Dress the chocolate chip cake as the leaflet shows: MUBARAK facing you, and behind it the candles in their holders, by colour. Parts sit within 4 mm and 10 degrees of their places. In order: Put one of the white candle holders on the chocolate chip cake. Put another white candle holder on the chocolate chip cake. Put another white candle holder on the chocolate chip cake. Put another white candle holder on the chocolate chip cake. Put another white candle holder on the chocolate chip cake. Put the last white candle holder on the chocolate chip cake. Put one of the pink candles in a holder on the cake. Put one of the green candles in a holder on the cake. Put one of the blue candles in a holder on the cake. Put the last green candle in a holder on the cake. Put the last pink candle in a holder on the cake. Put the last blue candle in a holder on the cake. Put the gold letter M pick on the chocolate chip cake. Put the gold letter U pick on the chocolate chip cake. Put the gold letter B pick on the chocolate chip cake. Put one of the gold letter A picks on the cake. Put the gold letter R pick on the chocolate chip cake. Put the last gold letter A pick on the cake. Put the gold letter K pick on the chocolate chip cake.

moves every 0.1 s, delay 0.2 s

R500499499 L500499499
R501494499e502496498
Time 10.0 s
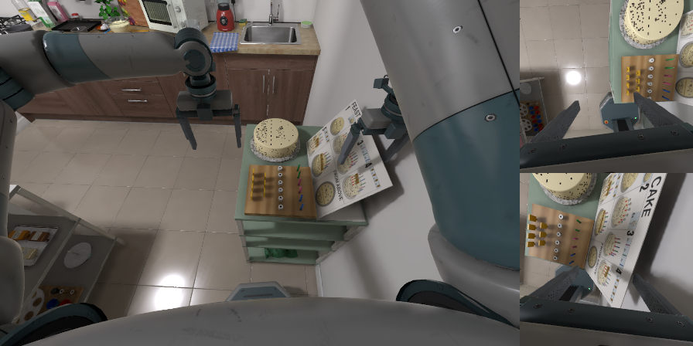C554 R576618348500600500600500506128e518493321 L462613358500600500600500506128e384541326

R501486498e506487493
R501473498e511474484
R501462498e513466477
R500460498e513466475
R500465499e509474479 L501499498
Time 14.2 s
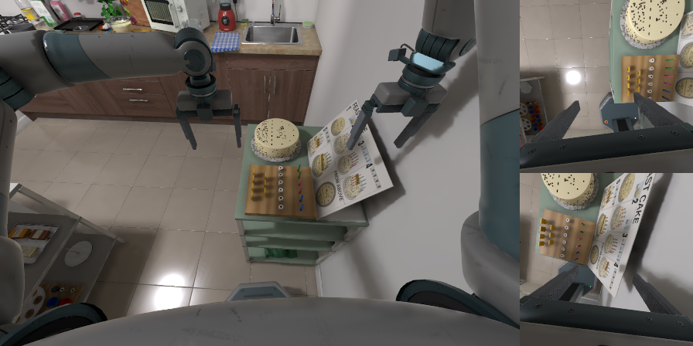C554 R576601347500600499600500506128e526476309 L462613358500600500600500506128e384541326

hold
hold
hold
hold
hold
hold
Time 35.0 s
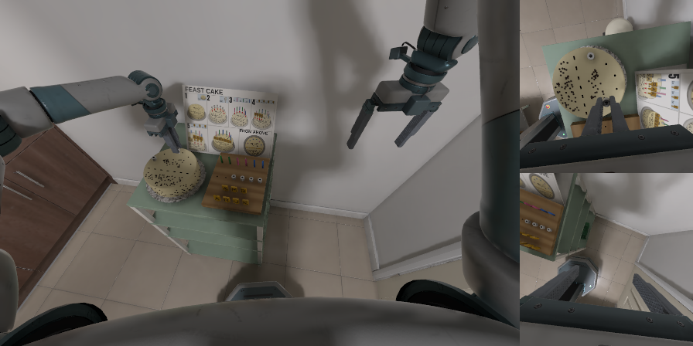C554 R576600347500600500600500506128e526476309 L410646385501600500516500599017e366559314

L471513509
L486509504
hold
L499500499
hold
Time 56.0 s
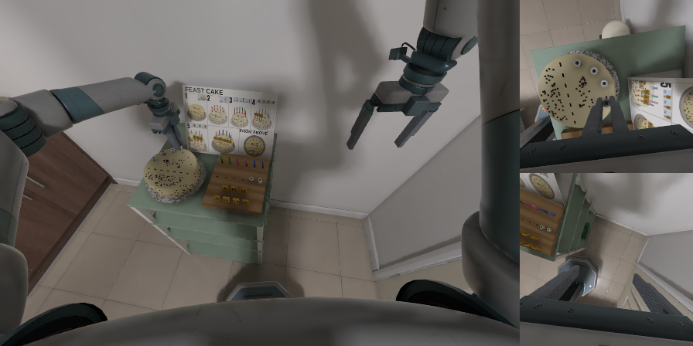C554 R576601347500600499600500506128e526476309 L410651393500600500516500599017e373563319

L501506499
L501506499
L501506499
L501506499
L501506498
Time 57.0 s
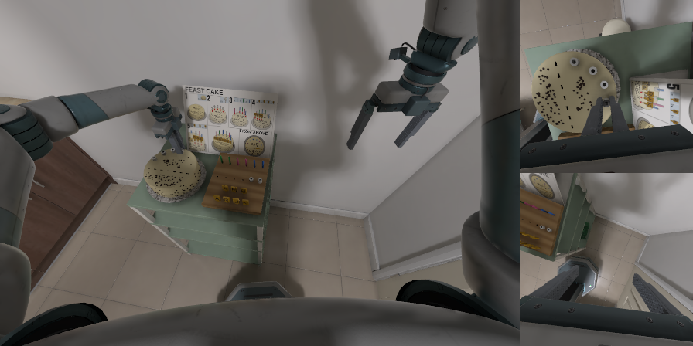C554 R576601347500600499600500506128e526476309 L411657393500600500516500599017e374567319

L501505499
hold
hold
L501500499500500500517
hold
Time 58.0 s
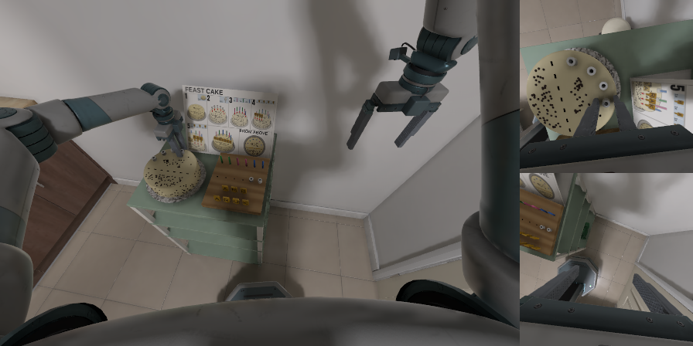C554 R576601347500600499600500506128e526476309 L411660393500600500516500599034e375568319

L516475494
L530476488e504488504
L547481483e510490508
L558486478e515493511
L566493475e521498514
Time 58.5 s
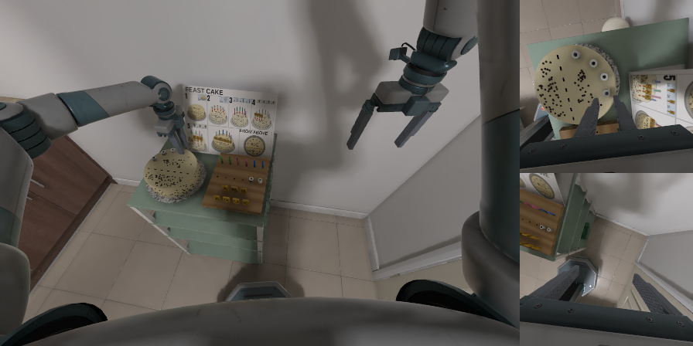C554 R576601347500600499600500506128e527476309 L416652391500600500516500599034e374565319

L568496474e526500517
L568500474e528501517
L568502474
L568504475
L568505475
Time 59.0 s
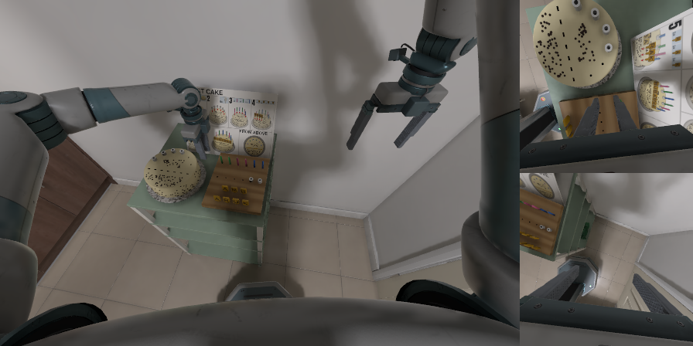C554 R576601347500600499600500506128e526476309 L443650381499600500516500599034e381563324

L567508475
L567510475e542511516
L564514475e544511515
L559517477
L545519482
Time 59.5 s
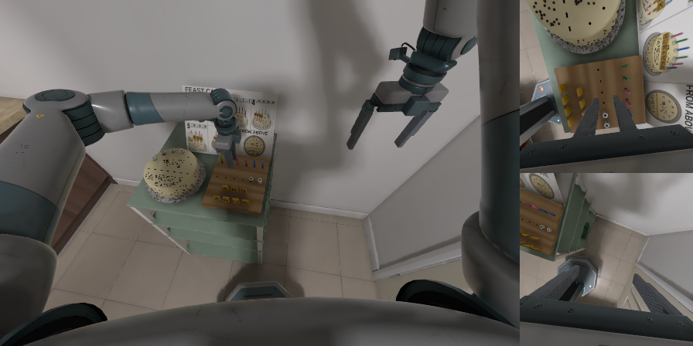C554 R576601347500600499600500506128e526476309 L471653372500600500516500599034e396566332

L530518488
L515512493
L506506496
hold
hold
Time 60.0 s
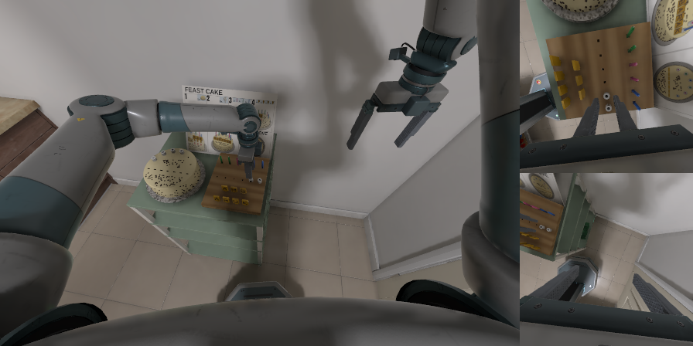C554 R576601347500600499600500506128e526476309 L486661366499600500516500599034e410572335

L500499499
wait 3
L499499499
L498500499
hold
hold
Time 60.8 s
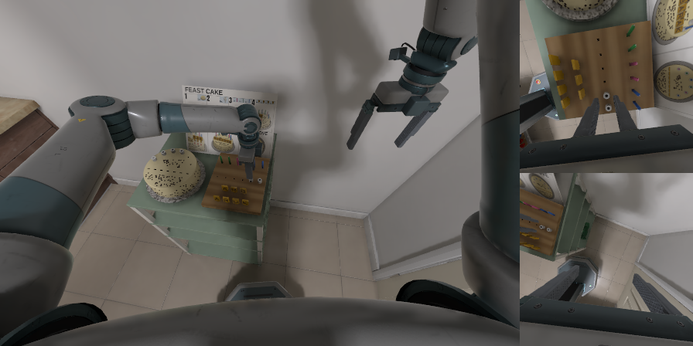C554 R576601347500600499600500506128e526476309 L486661366500600500516500599034e410572335

L500499499
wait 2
L500506499
L500514499
L500524499
L500528499
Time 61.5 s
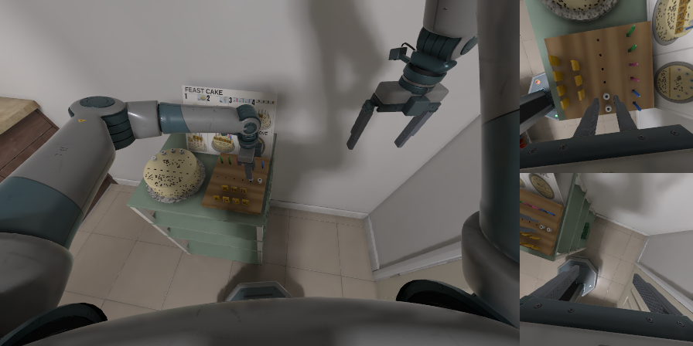C554 R576601347500600499600500506128e526476309 L486662366500600500516500599034e410572335

L500526499
L500520499
L500512499
hold
hold
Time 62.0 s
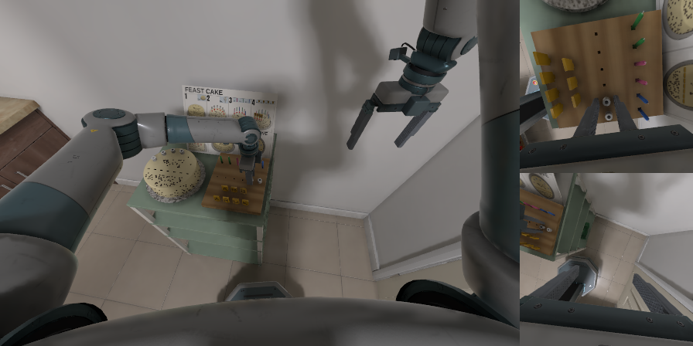C554 R576601347500600499600500506128e526476309 L486672366500600500516501599034e412579334

hold
hold
L500499499500500500466
hold
hold
hold
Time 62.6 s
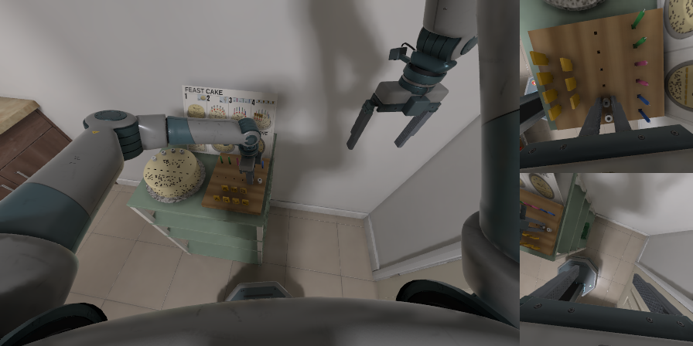C554 R576601347500600499600500506128e526476309 L486673366500600500516500599017e412580334

L500494499e502495502
L500485499e498489502
L498474499e495483503
L493467501
L482464504500500500500
L466465509
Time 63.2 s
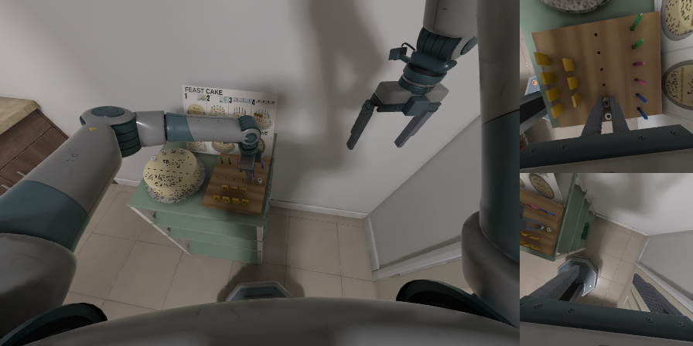C554 R576601347500600499600500506128e526476309 L486670366500600500516500599017e411577335

L452468513
L442473516e457479488
L437477518
L435480519
L435483519
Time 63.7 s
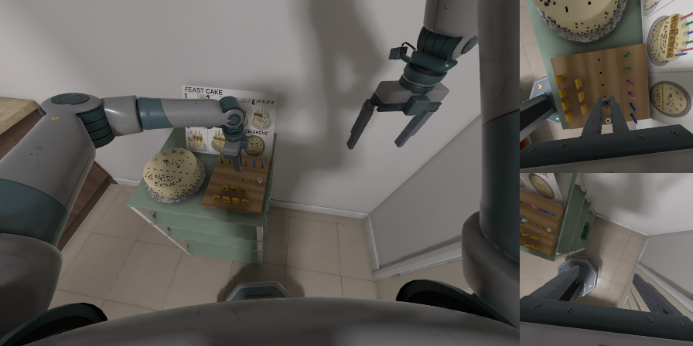C554 R576601347500600499600500506128e526476309 L472656370500600500516500599017e398568332

L435485519
L435487519e467491482
L434490519e471493483
L435494519e475495484
L438498518e479499486
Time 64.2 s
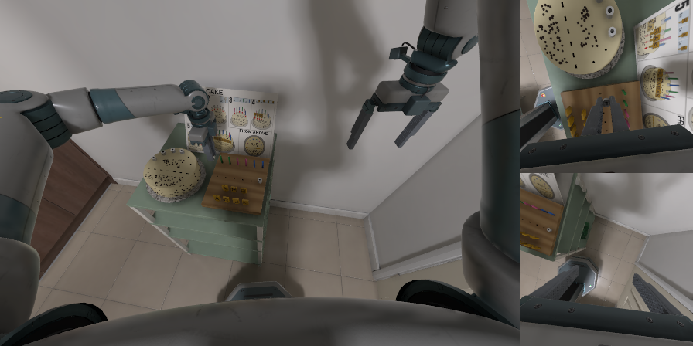C554 R576601347500600499600500506128e526476309 L445649379500600500516500599017e381563325

L448504515e485503489
L462509511e492505494
L478509506
L490506502
hold
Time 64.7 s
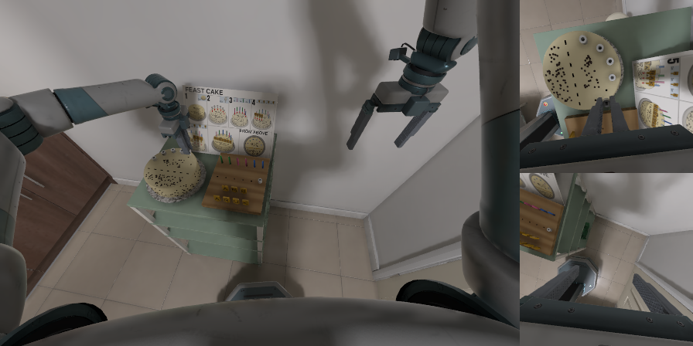C554 R576601347500600499600500506128e527476309 L421649386501600500516500599017e372562318

hold
hold
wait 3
L502499499
L503498499
hold
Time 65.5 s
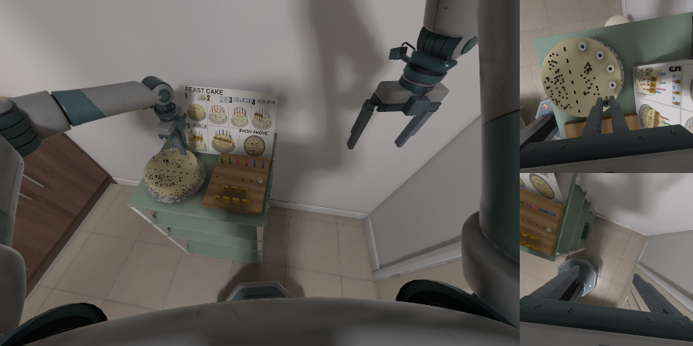C554 R576601347500600499600500506128e526476309 L418651387500600500516500599017e372563318

hold
L501499499
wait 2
L501500499
L501502499
L501504499
L500505499
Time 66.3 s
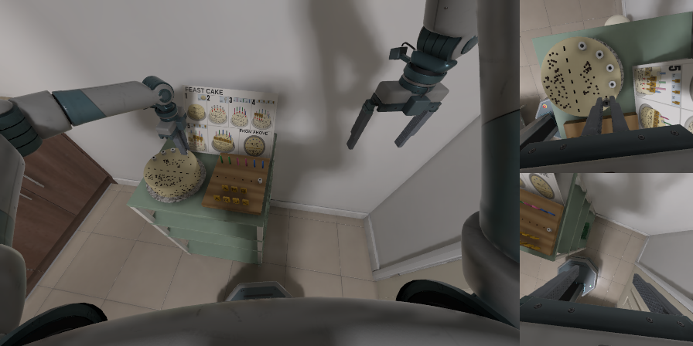C554 R576601347500600499600500506128e526476309 L418651387500600500516500599017e372563318

L500506499
L501506499
L501506499
L501506499
L501506498
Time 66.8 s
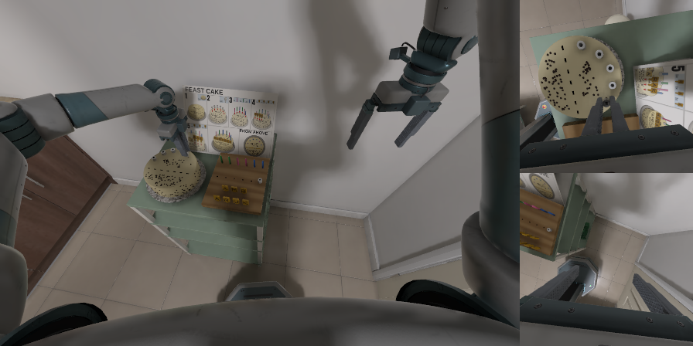C554 R576601347500600499600500506128e526476309 L418654387500600500516500599017e372564318

L501506498
L501506498
L501506499
L501506499
L501506499
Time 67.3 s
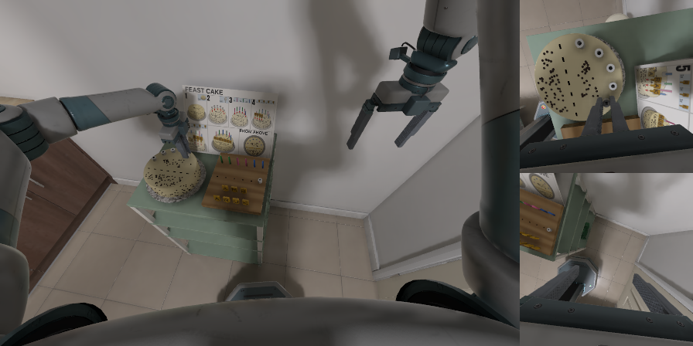C554 R576601347500600499600500506128e526476309 L418657387500600500516500599017e373566318

L501505499
hold
hold
L501501499500500500517
hold
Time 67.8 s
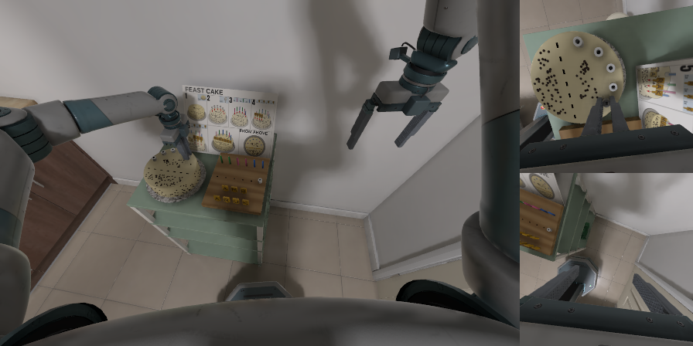C554 R576601347500600500600500506128e526476309 L418659387500600500516500599017e373567318

hold
hold
L501496499
L501489498
L504480498
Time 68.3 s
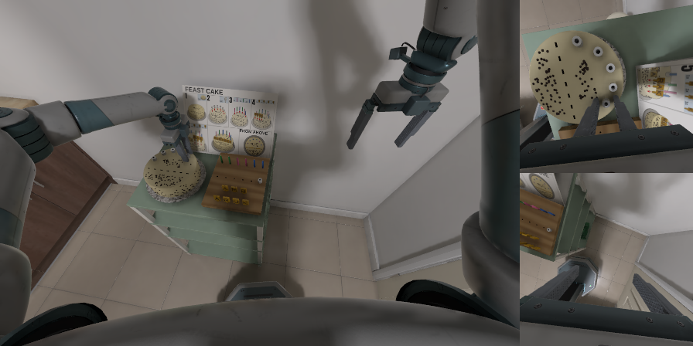C554 R576601347500600499600500506128e526476309 L418660387500600500516500599034e373568318

L515475494
L530476490e509488508
L548481485e517491513
L560487482e524494517
L567492480e530499520
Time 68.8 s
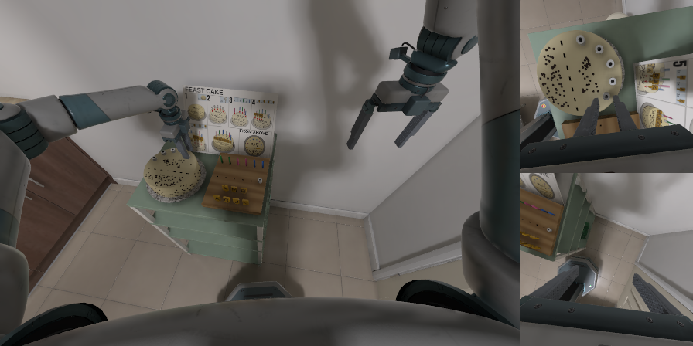C554 R576601347500600499600500506128e527476309 L422653386500600500516500599034e373565319

L569496479e534501521
L570499479
L570502478
L570504478
L569506478e545508519
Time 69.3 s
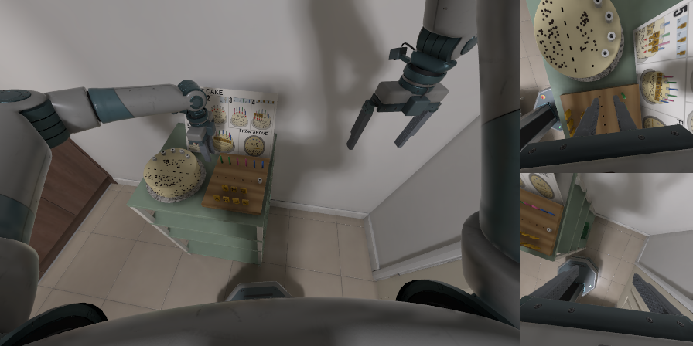C554 R576601347500600499600500506128e526476309 L448650378499600500516500599034e384563326

L569508479
L568510479
L566513480
L560516481
L546519485e540514507
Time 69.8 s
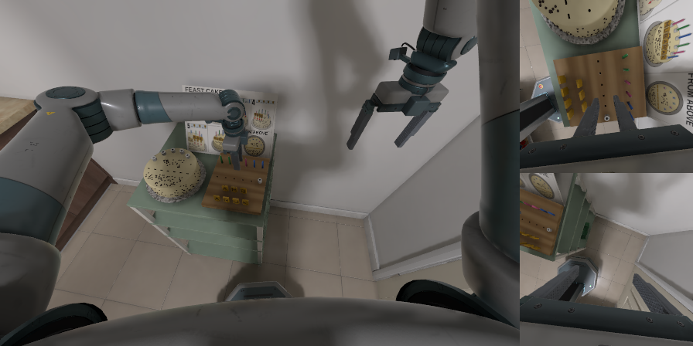C554 R576601347500600499600500506128e526476309 L477653370500600500516500599034e403567334

L531518490e529511504
L516512494e515508501
L506506497
hold
hold
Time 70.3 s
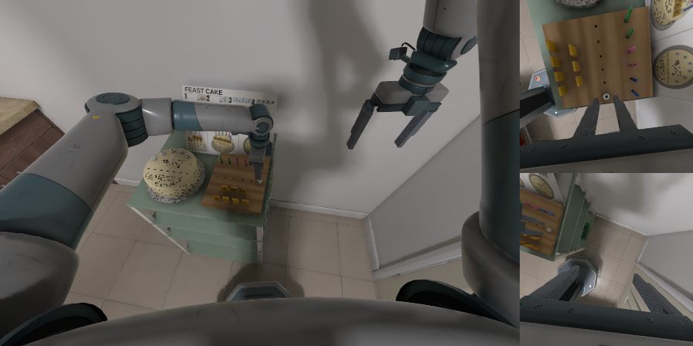C554 R576601347500600499600500506128e526476309 L495660365499600500516500599034e418572337

hold
hold
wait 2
L498499499
hold
hold
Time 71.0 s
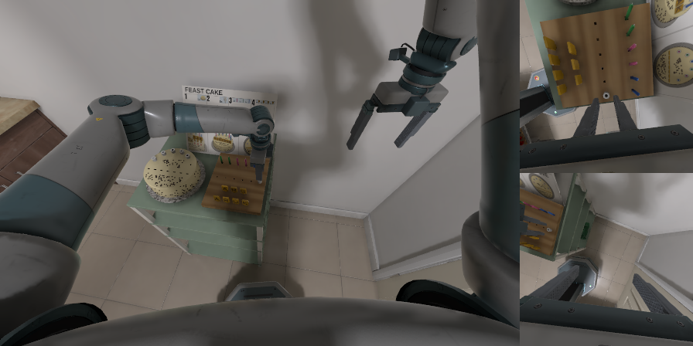C554 R576601347500600499600500506128e526476309 L496661365500600500516500599034e418573337

hold
hold
L500507499
L500515499
L500524499
L500528499
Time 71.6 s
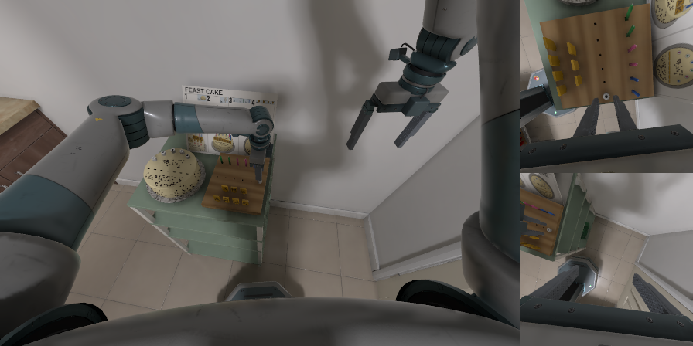C554 R576601347500600499600500506128e526476309 L496662365500600500516500599034e418573337

L499526499
L499521499
L499512499
hold
hold
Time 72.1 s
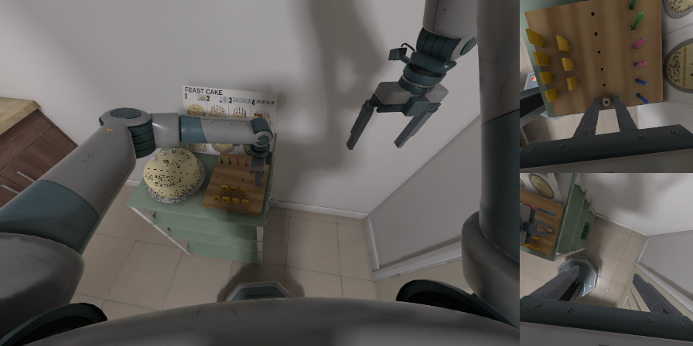C554 R576601347500600499600500506128e526476309 L495673365500600500516500599034e420580336

hold
L500499498501500500466
hold
L500499499
hold
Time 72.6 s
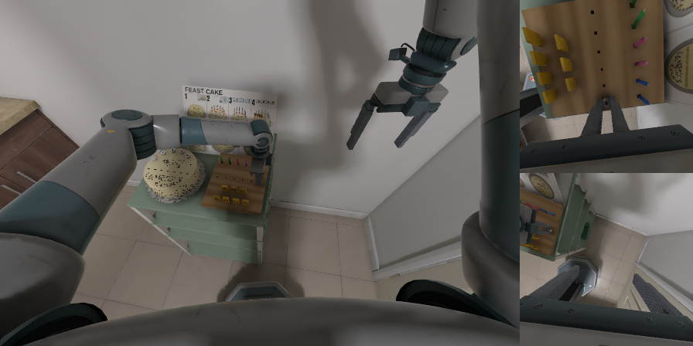C554 R576601347500600499600500506128e526476309 L495673365500600500516500599017e420581335

L500497499
L500489499
L499480499e498487503
L495470500e493480504
L487465501
L471464504499500500500
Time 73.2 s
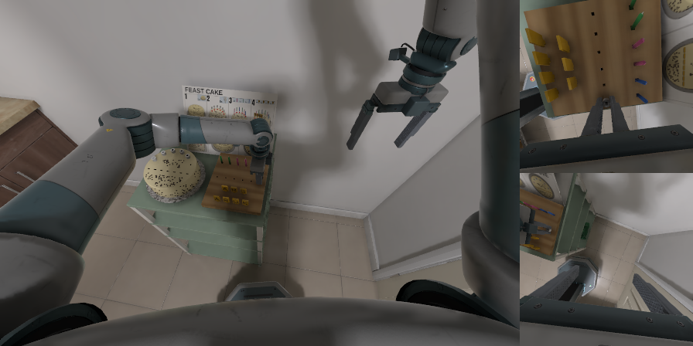C554 R576601347500600499600500506128e526476309 L495671365500600501516499599017e419579336

L455466507
L441471509e450478490
L435475510
L433479510
L432482510
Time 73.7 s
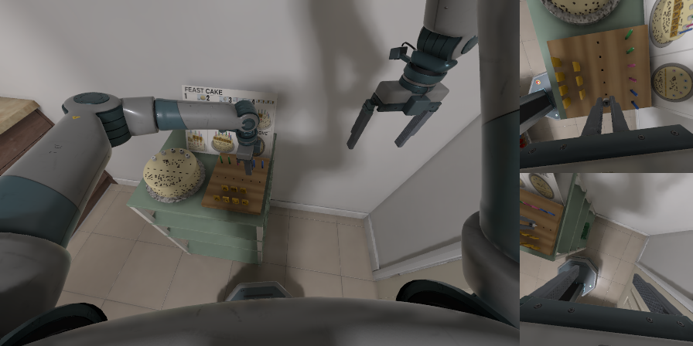C554 R576601347500600499600500506128e526476309 L483657367500600500516500599017e406569335

L431485510
L431486511e455490478
L430488511e459489478
L431491511e462492477
L432496510e465495477
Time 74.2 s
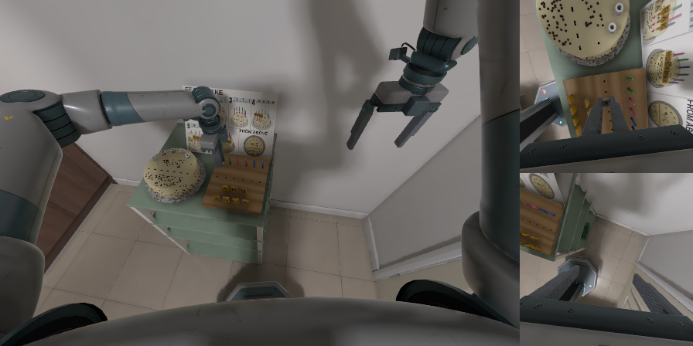C554 R576601347500600499600500506128e526476309 L454650372500600500516500599017e384564326

L437501509e470500478
L451507507e479501484
L467510505e489505491
L483509502
hold
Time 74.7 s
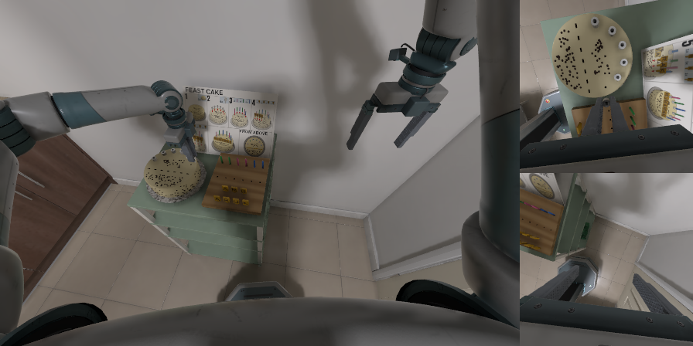C554 R576601347500600499600500506128e527476309 L427649376501600500516500599017e370562316

hold
hold
hold
hold
hold
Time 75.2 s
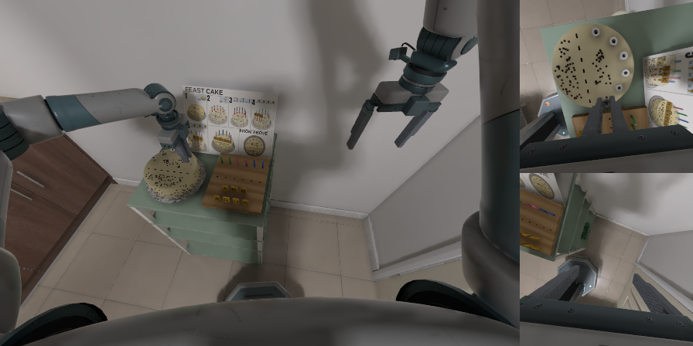C554 R576601347500600499600500506128e526476309 L423651377500600500516500599017e368562315

hold
L502498499
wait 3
L501499499
hold
hold
L501501499
L501503499
L501505499
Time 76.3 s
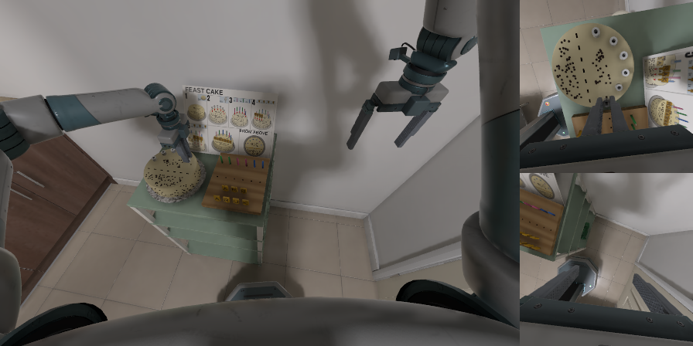C554 R576601347500600499600500506128e526476309 L423651377500600500516500599017e368562315

L501506499
L501506499
L502506499
L502506499
L501506499
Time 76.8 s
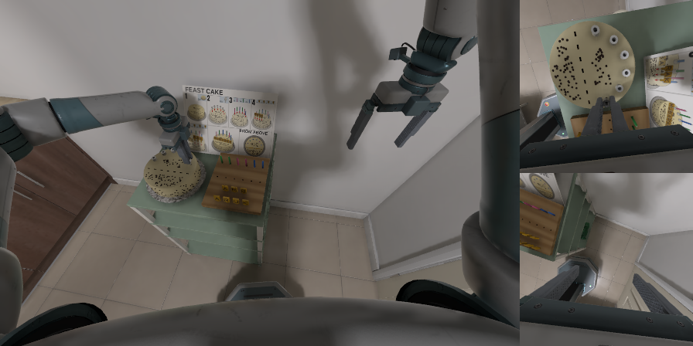C554 R576601347500600499600500506128e526476309 L423654377500600500516500599017e368564315

L501506499
L501507499
L501507499
L501506499
L501506499
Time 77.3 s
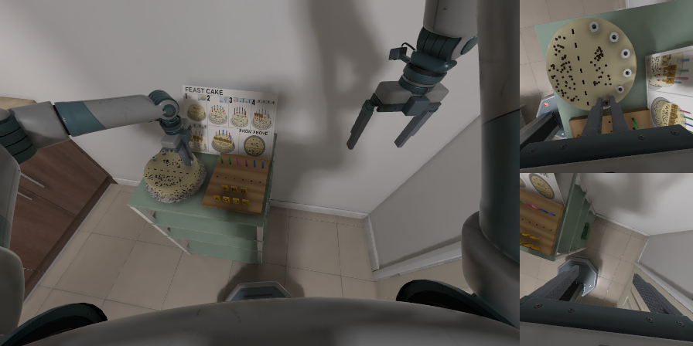C554 R576601347500600499600500506128e526476309 L423657377500600500516500599017e369565316

L501505499
L501504499
hold
hold
L501499499
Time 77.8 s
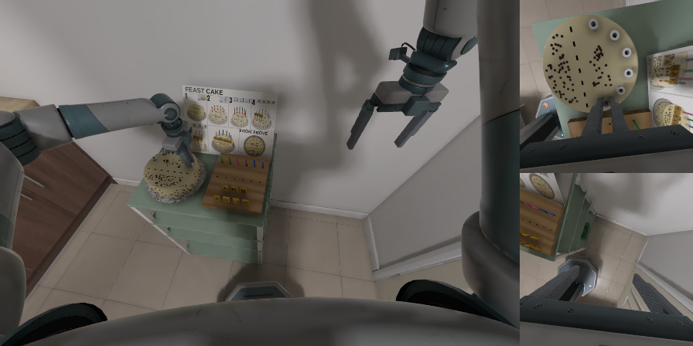C554 R576601347500600500600500506128e526476309 L423659377500600500516500599017e369567316

hold
hold
hold
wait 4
L501499499500500500517
hold
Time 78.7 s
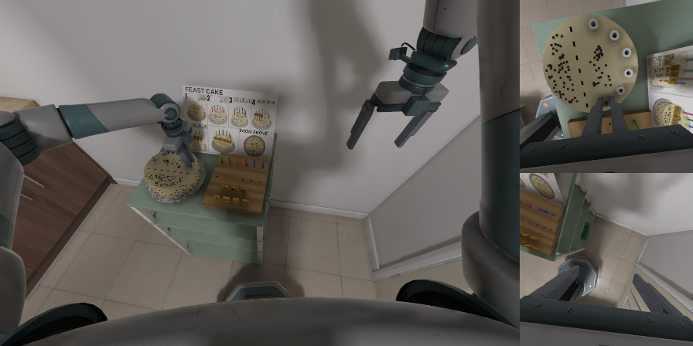C554 R576601347500600499600500506128e526476309 L423659377500600500516500599017e369567316

hold
hold
L501497499
L501490499
L503482499
L513476502
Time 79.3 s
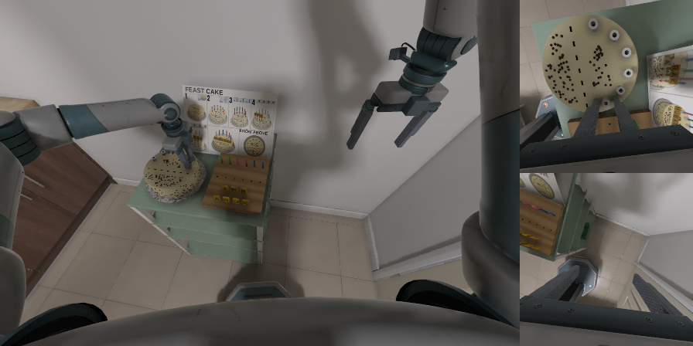C554 R576601347500600499600500506128e526476309 L423659377500600500516500599034e369567316

L526475505
L543480509
L555487512e540497528
L563495514e550501532
L565501515e554504531
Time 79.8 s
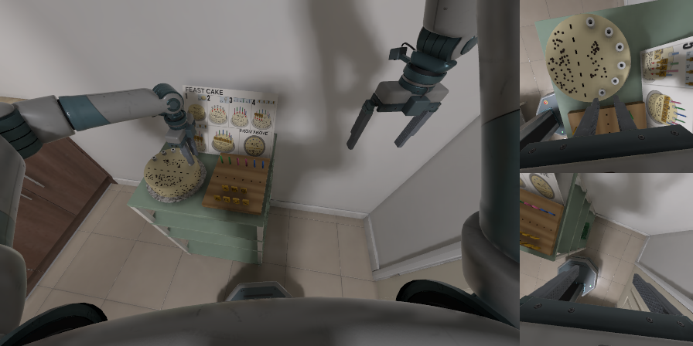C554 R576601347500600500600500506128e527476309 L430651379500600500516500599034e373564319

L565507514e556510528
L563512513e557512525
L558516512
L551520511
L537521508
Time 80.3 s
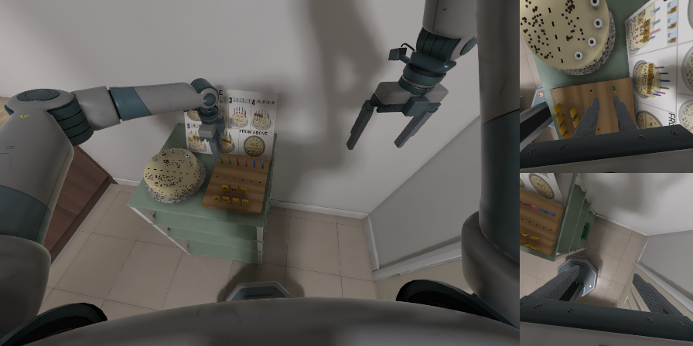C554 R576601347500600499600500506128e526476309 L456653385500600499516501599034e394566331

L523519505
L510512501
hold
hold
L500499499
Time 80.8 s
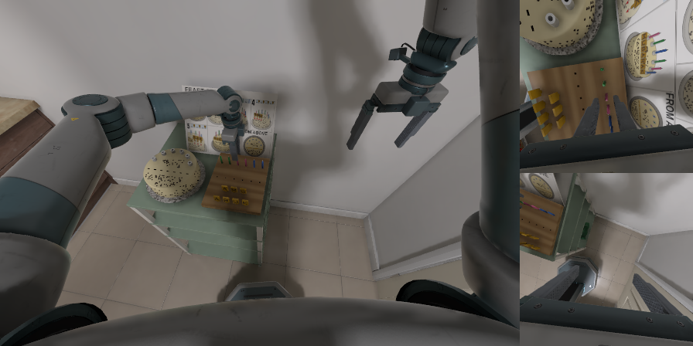C554 R576601347500600499600500506128e526476309 L470661389500600499516501599034e408572335

hold
hold
L500505499
L499514499
L499521499
L499523499
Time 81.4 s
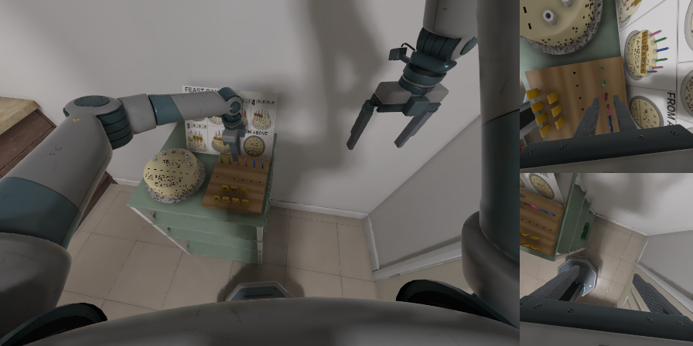C554 R576601347500600499600500506128e526476309 L471661389500600500516500599034e408572335

L500518499
hold
hold
hold
L500499498
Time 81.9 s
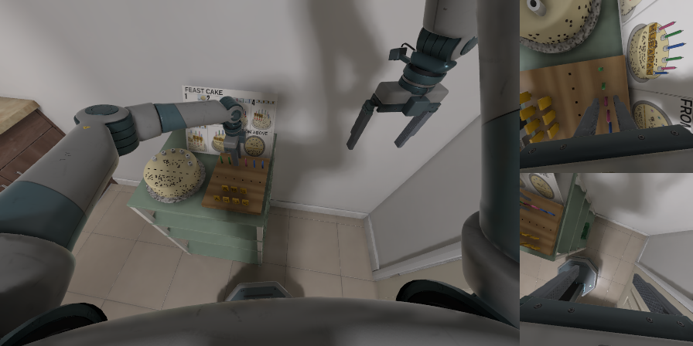C554 R576601347500600499600500506128e526476309 L471669389500600500516500599034e410577334

hold
L500499499500500500466
L500499499
hold
hold
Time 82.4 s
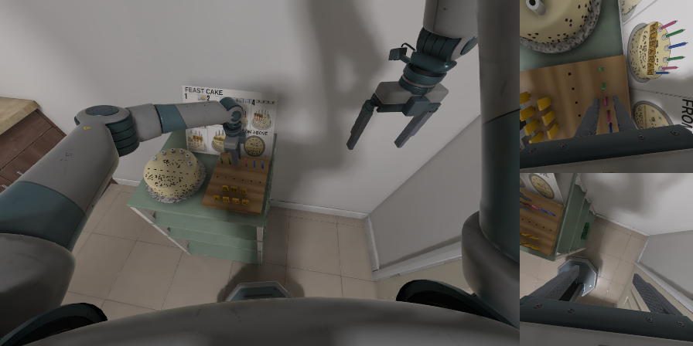C554 R576601347500600499600500506128e526476309 L471670389500600500516500599016e410577334

L500497499
L500489499e501493502
L499478499e497486502
L498463499e494477503
L494452498
L483445497
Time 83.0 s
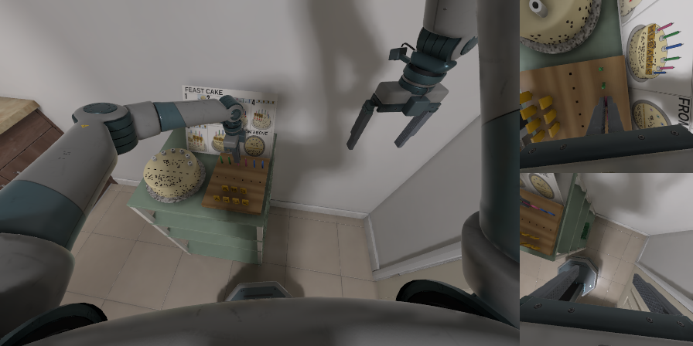C554 R576601347500600499600500506128e526476309 L471667389500600500516500599006e409575334

L471445496500500500500
L456450496
L447458495e457476485
L440467495e457480483
L436475495e457485480
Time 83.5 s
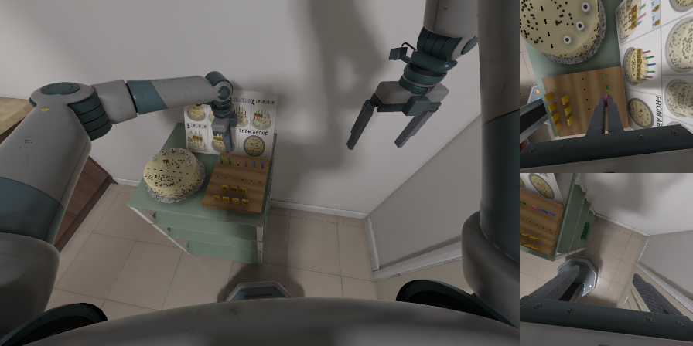C554 R576601347500600499600500506128e526476309 L462646388500600501516499599006e398563333

Re499503503 L434482495e458489478
L433486495
L433491494
L432494494
L432498494
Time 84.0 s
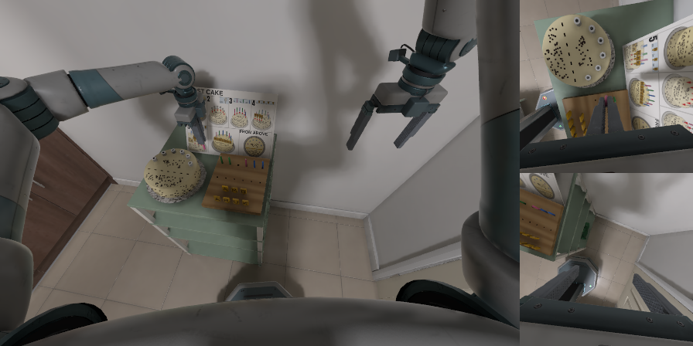C554 R576601347500600499600500506128e526476309 L436636387500600501516499599006e379556324

L431501494e469500475
L432505495e473501477
L433508495e476502478
L437512495
L443515495
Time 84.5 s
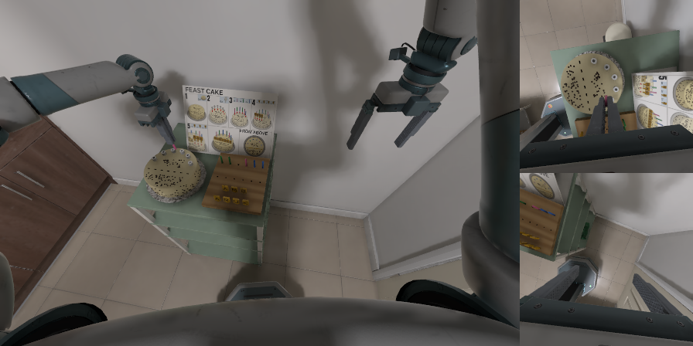C554 R576601347500600499600500506128e527476309 L408636385500600500516500599006e364556312

L457517496
L472515497
L487510498500500501500
hold
hold
